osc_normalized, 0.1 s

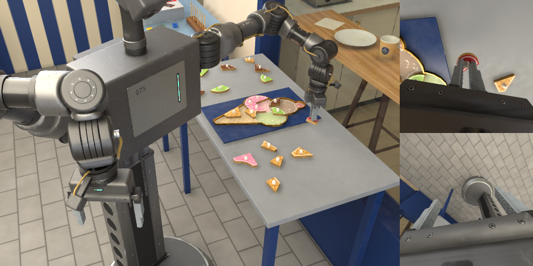R 410 -380 1285, 0 0 -100, -77 -64 0, 110. L 283 672 928, 0 -1 -100, 72 -69 1, 13. Base. Camera 957 -664 1945, -56 56 -61, 72 69 -3

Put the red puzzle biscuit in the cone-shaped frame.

[0.000, 0.000, 0.000, 0.000, 0.000, 0.000, -1.00, -0.125, 0.106, 0.000, 0.009, 0.008, -0.150, 0.79, 0.000, 0.000, 0.000]
